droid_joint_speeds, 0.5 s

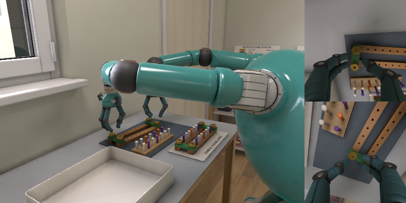R joints 122 39 -82 82 97 -86 45, 546 -5 83, 0 -1 -100, 91 41 0, 30, tips 0 -24 145, 12 23 147, -12 23 147. L joints 117 62 -83 79 -81 85 -55, 608 219 82, 0 1 -100, -13 -99 -1, 30, tips 0 24 145, 12 -23 146, -12 -23 147. Torso joints 356. Base. Camera -55 900 445, 54 -80 -27, -83 -56 -2

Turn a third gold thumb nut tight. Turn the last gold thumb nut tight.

[-0.06, -0.03, 0.07, -0.09, -0.06, -0.04, -1.61, 0.77, 0.000, 0.000, 0.000, 0.000, 0.000, 0.000, 0.000, 0.000, 0.000, 0.00, 0.04, -0.04, 0.09, 0.01, -0.03, 1.67, 0.76, 0.000, 0.000, 0.000, 0.000, 0.000, 0.000, 0.000, 0.000, 0.000, 0.006, 0.000, 0.000, 0.000]
